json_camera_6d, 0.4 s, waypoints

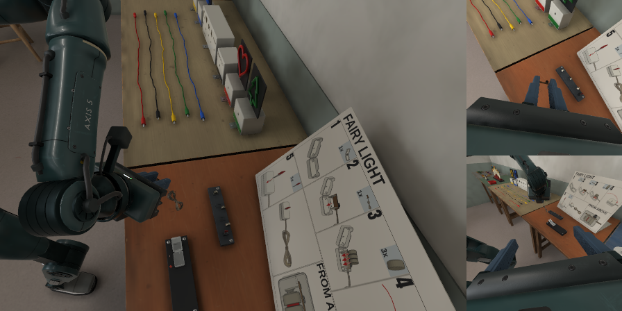R -291 277 150, 37 -44 82, 93 22 -30, 110. L -145 49 493, 24 -5 97, 88 44 -19, 19. Base. Camera 1390, 12 -60 -79
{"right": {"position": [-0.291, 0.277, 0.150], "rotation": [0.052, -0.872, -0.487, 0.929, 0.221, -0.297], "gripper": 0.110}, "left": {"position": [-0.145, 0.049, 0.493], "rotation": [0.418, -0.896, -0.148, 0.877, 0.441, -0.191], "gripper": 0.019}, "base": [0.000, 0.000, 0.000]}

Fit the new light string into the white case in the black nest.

{"right": {"position": [-0.291, 0.277, 0.150], "rotation": [0.052, -0.872, -0.487, 0.929, 0.222, -0.297], "gripper": 0.110}, "left": {"position": [-0.105, 0.131, 0.436], "rotation": [0.664, -0.701, -0.261, 0.570, 0.701, -0.429], "gripper": 0.000}, "base": [0.000, 0.000, 0.000]}
